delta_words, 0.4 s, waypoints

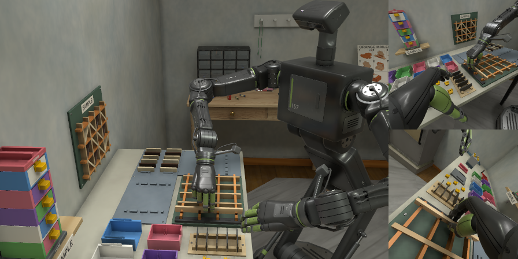R 35 682 977, -1 100 -5, -7 -5 -100, 2, tips 15 37 124, 24 55 125, 5 55 125, -9 35 63, -21 40 53. L 181 586 766, -3 85 53, 97 16 -20, 96, tips 15 12 123, 21 -106 124, 4 -106 125, -13 -107 122, -28 -104 102. Base. Camera 731, -1 38 92, 100 2 0

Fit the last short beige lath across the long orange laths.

R down 10 tipaway 0 close 2t503521491i497489495m500489494r500501500l500500500 L right 0 tipaway 0
